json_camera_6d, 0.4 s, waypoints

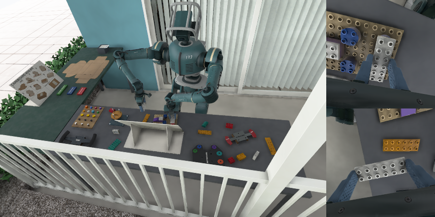R -162 -21 1512, 13 69 71, -11 72 -69, 95. L 75 70 1451, 12 70 71, 99 -1 -16, 31. Base. Camera 1129, -13 -69 -71
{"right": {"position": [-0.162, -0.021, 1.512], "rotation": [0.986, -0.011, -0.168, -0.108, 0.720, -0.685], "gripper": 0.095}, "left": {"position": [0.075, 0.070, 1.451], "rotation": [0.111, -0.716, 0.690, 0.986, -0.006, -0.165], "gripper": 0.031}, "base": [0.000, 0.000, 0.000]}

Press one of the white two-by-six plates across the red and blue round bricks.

{"right": {"position": [-0.163, -0.021, 1.512], "rotation": [0.986, -0.012, -0.168, -0.108, 0.721, -0.685], "gripper": 0.085}, "left": {"position": [0.079, 0.082, 1.463], "rotation": [0.110, -0.716, 0.689, 0.986, -0.007, -0.165], "gripper": 0.000}, "base": [0.000, 0.000, 0.000]}
